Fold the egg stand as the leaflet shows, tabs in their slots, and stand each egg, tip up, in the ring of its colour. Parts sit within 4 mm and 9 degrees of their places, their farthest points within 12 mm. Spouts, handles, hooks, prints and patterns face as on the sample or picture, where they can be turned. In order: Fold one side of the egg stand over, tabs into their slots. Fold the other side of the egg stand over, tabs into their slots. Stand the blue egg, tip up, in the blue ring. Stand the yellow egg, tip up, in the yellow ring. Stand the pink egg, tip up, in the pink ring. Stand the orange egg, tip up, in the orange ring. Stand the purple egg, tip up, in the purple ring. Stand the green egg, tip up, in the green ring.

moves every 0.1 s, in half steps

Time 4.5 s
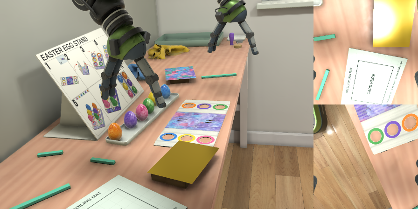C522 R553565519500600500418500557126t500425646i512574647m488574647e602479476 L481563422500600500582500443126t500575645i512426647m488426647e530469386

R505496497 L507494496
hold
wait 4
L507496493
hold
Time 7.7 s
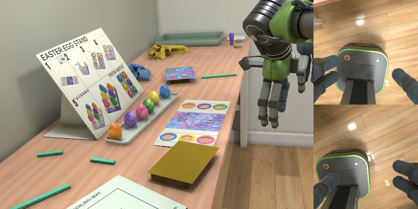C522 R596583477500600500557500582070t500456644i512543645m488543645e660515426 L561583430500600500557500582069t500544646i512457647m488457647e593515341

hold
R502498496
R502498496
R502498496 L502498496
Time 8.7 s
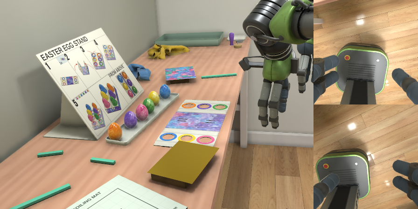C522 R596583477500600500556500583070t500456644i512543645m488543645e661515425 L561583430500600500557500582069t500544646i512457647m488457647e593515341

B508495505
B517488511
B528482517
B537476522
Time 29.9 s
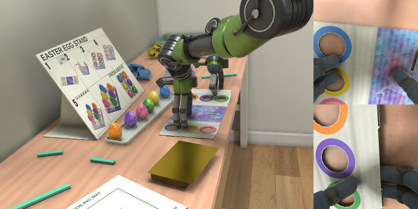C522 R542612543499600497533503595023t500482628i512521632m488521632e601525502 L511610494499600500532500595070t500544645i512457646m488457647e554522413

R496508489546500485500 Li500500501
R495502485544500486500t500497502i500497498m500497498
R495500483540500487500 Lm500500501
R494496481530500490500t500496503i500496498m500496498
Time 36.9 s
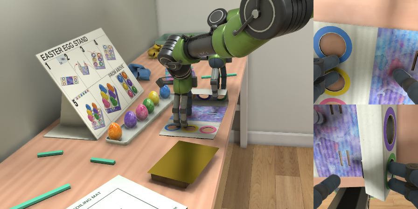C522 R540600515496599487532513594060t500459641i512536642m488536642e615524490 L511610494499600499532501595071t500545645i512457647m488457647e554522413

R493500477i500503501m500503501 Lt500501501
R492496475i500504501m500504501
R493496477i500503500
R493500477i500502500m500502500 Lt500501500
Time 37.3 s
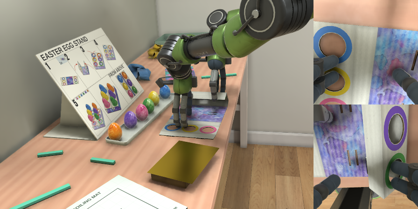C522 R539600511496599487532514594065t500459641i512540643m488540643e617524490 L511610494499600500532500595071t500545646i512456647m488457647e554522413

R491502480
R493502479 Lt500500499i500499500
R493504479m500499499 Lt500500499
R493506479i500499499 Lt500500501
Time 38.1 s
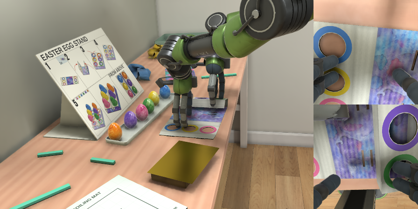C522 R537602505496599487532514594066t500459641i512542642m488542642e618524491 L511610494499600500532500595071t500545646i512456646m488457646e554522413

Ri500498500m500497500
Ri500497500 Lt500499500
hold
Lm500501501
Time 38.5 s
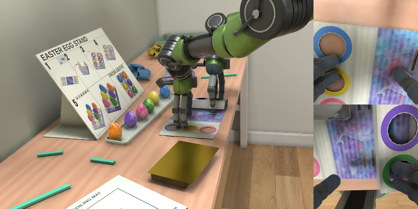C522 R537602505496599487532514594065t500459641i512540642m488541642e618524492 L511610494499600500532500595071t500545646i512456646m488457646e554522413

Rm500498500
Rm500498500 Lt500499500
R499500496
R498502492 Li500501501
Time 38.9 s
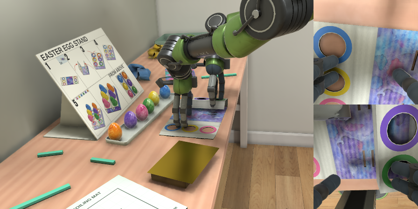C522 R537602505496599487532514594064t500459641i512540642m488540642e618524492 L511610494499600500532500595071t500545646i512456646m488457646e554522413

R496502489
R496502487i500499500 Lt500498500i500502501
R496502489 Lm500501501
R498502492
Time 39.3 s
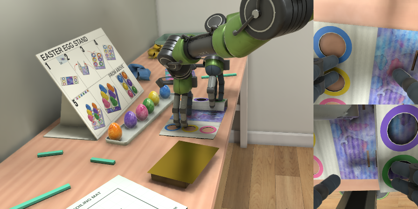C522 R536602503496599487532514594064t500459641i512540642m488540642e618524492 L511610494499600500532500595071t500545645i512456647m488457647e554522413

hold
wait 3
Li500503500
Ri500500501
R497500499m500499501 Lt500498500
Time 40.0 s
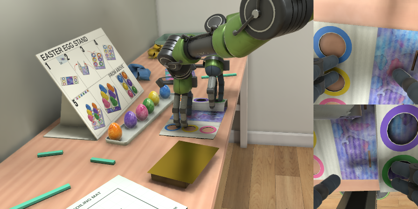C522 R536602503496599487532514594064t500459641i512540642m488540642e618524492 L511610494499600500532501595071t500545645i512456647m488457647e554522413

hold
hold
hold
R497502499 Lt500497500i500503500
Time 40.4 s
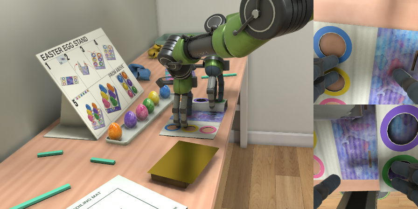C522 R536602503496599487532514594065t500459641i512540643m488540643e618524492 L511610494499600500532501595071t500545645i512456647m488457647e554522413

R497504497m500500499
R497508497i500500499 Li500504500
R497508497
hold
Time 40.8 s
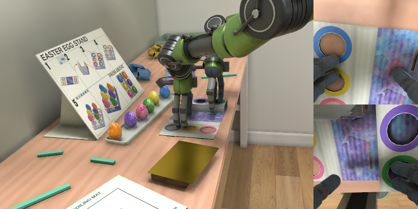C522 R535603502496599487532514594065t500459641i512540642m488540642e618524492 L511610494499600500532501595070t500544645i512457646m488457647e554522413

hold
R501502504
R503500510
R504496513
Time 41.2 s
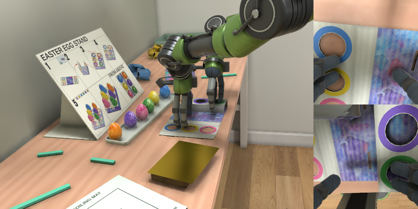C522 R536603503496599487532514594064t500459641i512539641m488540641e618524492 L511610494499600500532501595070t500544645i512458646m488457646e554522413

R505490515i500501501m500501501
R504482513 L503510495
R504474513t500497503i500504504m500503503 L503506495i500502501
R506468519m500502503 L501502496
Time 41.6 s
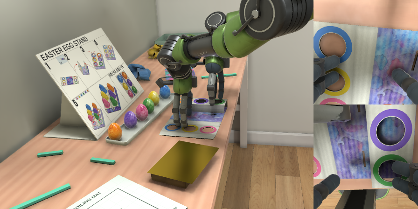C522 R536600506495599487532514594068t500457642i512542644m488542643e618524491 L511610494499600500532501595068t500543645i512458647m488457647e554522413

R505466530498500501500t500498503i500502503 L501496497m500501501
R506478546496500501500 L501486497t500500501i500501500
R503494562496500501500i500499500 L503474495t500502500
R490506568496500501500 L508466479i500498499m500500499
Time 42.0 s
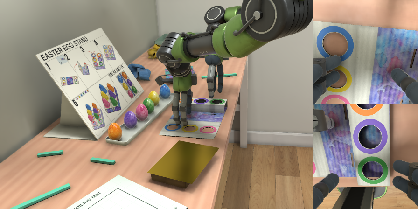C522 R537597514495599485532516593070t500456644i512543646m488543645e615524491 L511607494500600500532500595067t500543646i512459647m488458647e555523412

R475510567 L512468458502500499500m500499499
R457510558 L518476438
R447510550500500500500 L518484431504500499500i500499500
R441510544 L513492448
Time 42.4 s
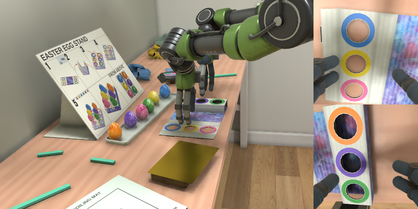C522 R529599525494598483532517593070t500456644i512543645m488543645e605525497 L514603484500600502532498595070t500544645i512457646m488457647e561524403

R442510542 L507498470
R458506528
R480502515
hold
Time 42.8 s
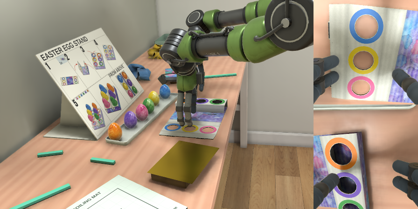C522 R523600529495598483532517593070t500456644i512543645m488543645e597525504 L514603482500600502533498595070t500544645i512457646m488457647e563525401

hold
hold
hold
hold
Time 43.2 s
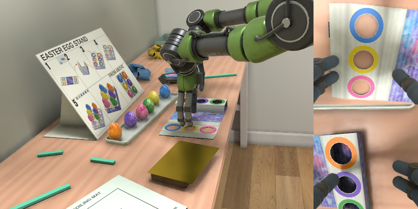C522 R523600529494599484532517593070t500456644i512543645m488543645e597525504 L514603482500600502533498595070t500544645i512457646m488457647e563525401

L500500500t500502501i500498501m500498501
Lt500509502i500491502m500491502
Lt500520502i500482502m500482502
Lt500526500i500474500m500474500
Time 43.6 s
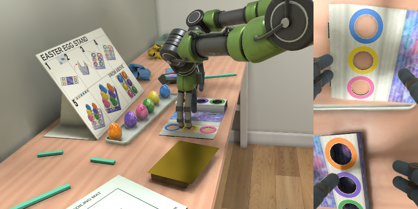C522 R523600529494599484532517593070t500456644i512543645m488543645e597525504 L514603482500600502533498595095t500557648i512445649m488445649e563525401

Li500481499m500481499
Lt500513498i500486498m500486498
hold
Li500496499m500496499
hold
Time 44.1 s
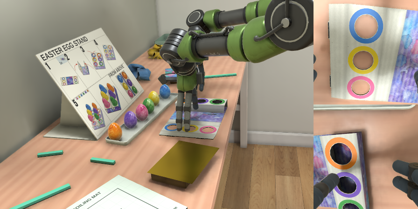C522 R523600529494599484532517593070t500456644i512543645m488543645e597525504 L514603482500600502533498595126t500575646i512427647m488426647e563525401

Rt500498501i500502501m500502501
Rt500491502i500509502m500509502
Rt500480503i500518503m500518503
Rt500474501i500526501m500526501
Rt500481500i500519500m500519500
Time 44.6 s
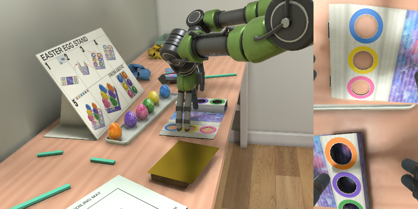C522 R523600529494599484532517593105t500438647i512560648m488560648e597525504 L514603482500600502533498595126t500575646i512427647m488426647e563525401

Rt500487498i500514498m500513498
Rm500507499
Ri500504499
hold
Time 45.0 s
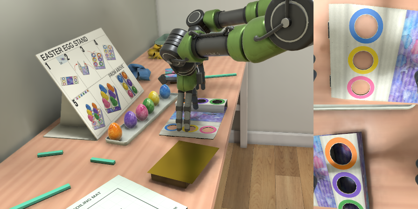C522 R523600529494599484532517593126t500425645i512573647m488574647e597525504 L514603482500600502533498595126t500575646i512427647m488426647e563525401

Rt500509500i500492500m500490500 L501500496t500492500i500508500m500508500
R502502499t500512500i500488500m500488500 L499502492t500488500i500511500m500512500
Rt500512500i500489500m500489500 L498504488i500511499
R502504499t500511499i500490499m500490499 L498504488t500490499i500510499m500510499
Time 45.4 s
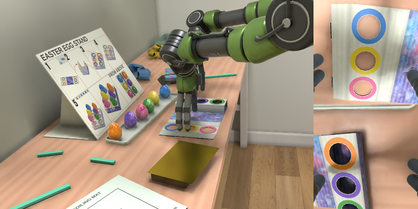C522 R523601529494598484532517593107t500438646i512562647m488562647e597525504 L514604481500600502532498595108t500564646i512438647m488438647e563525400

Rt500511500i500489500m500489500 L498504488t500490499i500511499m500510499
R501504497t500512500i500489500m500489500 L498504488t500489500i500512500m500511500
Rt500512500i500488500m500488500 L496504487t500488500i500513500m500512500
R501504497t500502500i500499500m500500499 L496504487t500488498i500513496m500512497
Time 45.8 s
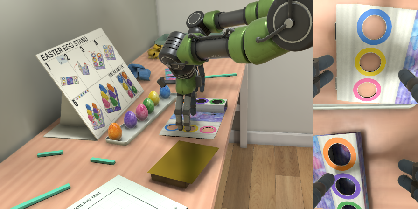C522 R523601529494599484532517593080t500451646i512549647m488549647e597525504 L513604479500600502533498595082t500551646i512452646m488451647e563525400

Rt500504500i500497500m500497500 L498504486t500488494i500512491m500512493
R502504499t500503500i500497500m500497500 L498506486t500488488i500513485m500513487
R502504499t500505500m500495500 L498506486t500487486i500512488m500512487
R502504499i500495500m500495500 L498506486t500489489i500504493m500509490
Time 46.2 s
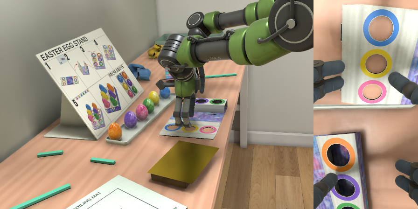C522 R523602529494599484532517593075t500454646i512546647m488546647e597525504 L512605477500600502533498595049t500534633i512469632m488468633e564525399

R501504497t500503500i500498500m500498500 L498504486t500496494i500504497m500503495
Rt500509499i500494500m500494500 L498504486t500500499i500498500m500498500
R501502497t500502500i500498500m500498500 L496506487t500497498i500504499m500503499
R502502499t500499500 L495512483t500498500i500502500m500501500
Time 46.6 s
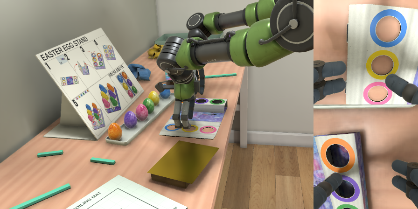C522 R523603529494599484532517593066t500460645i512542647m488542647e597525504 L512607475500600502533498595043t500531629i512470631m488470631e564525398

R502504499 L495516485
R502504499t500497500 L498512488
R501504497 L500512494
R501504497 L501514496
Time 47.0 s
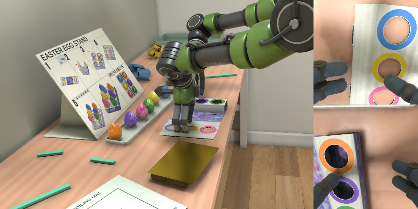C522 R523604529494599484532517593069t500456645i512542647m488542647e596525504 L511609473500600502533498595041t500530630i512471631m488471631e564525398

L501520496
L499522498
L500522500
L502520499
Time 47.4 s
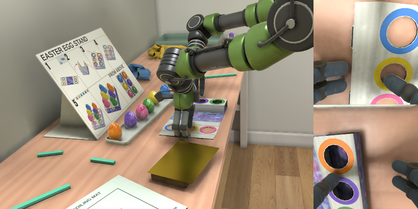C522 R523604529494599484532517593069t500456645i512542647m488542647e596525504 L511613473500600502532498595041t500530630i512471631m488471631e563525399

L502516499
hold
L501504497
Lt500501500
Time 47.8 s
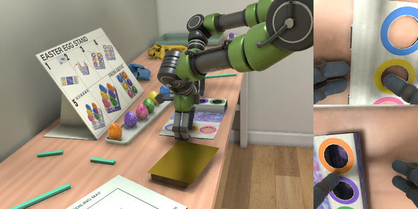C522 R523604529494599484532517593069t500456645i512542647m488542647e596525504 L511614473500600502533498595041t500530629i512472631m488471630e562525400

L501504497499498498500i500499500
hold
hold
Lt500501501m500500501
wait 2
R502498499
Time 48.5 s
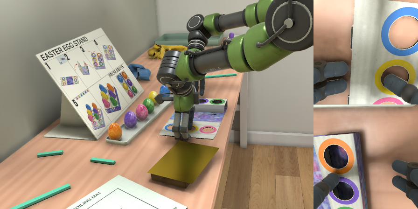C522 R523604529494599484532517593069t500456645i512542647m488542647e596525504 L511614473501600502532498595041t500530629i512471630m488471630e562525400

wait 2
R502498499 Lt500501501i500498501
Lt500497501i500503501m500504501
Lt500496500i500504500m500505500
Lt500495500i500505500
Lt500495500i500505500m500505500
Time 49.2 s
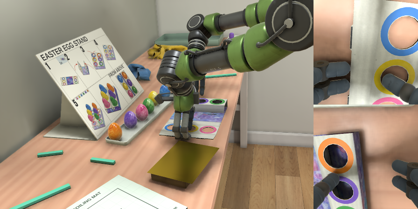C522 R523604529494599484532517593069t500456645i512542647m488542647e596525504 L511614473501600502532498595035t500527629i512474630m488475630e562525400

Lt500495500i500505500m500505500
Li500504500
Lt500499500i500501500m500501500
Lt500497499i500502499m500502499
hold
Lt500497499i500502499m500502499
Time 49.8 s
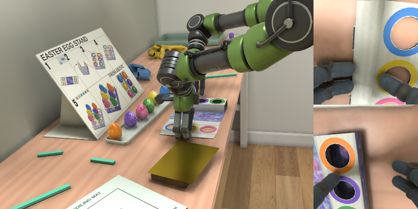C522 R523604529494599484532517593069t500456645i512542647m488542647e596525504 L511614473501600502532498595027t500523628i512479630m488479630e562525400

Lt500496499
Li500503499m500503499
Lt500495499
Lt500495498m500504499
R501500497
R502504499 Lt500494497i500505498m500505498
R502512499
R503516501 Lt500492497m500506498
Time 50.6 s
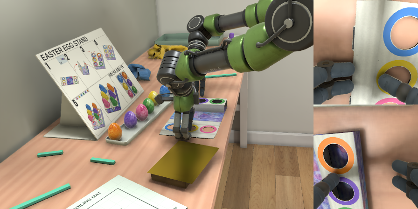C522 R523605529494598484532517593070t500456645i512542647m488542647e596525505 L511615473501600502532498595027t500523628i512479630m488479630e562525400

R501516502 L501500497496500501500
R501514502 L502490499487500504500
L503480501473500508500
Rt500503501 L503470503464500512500
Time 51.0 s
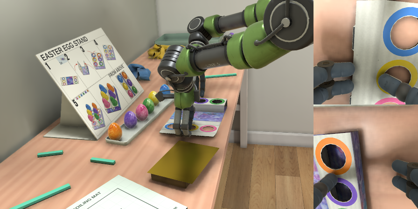C522 R523606530494598482531519593072t500454645i512542647m488542647e595524506 L511613473498600492532508594027t500523629i512479630m488479630e562525401

L504464505459500515500
Rt500504501 L505464509457500516500
L504464513457500516500
Rt500505501 L505464515456500514500
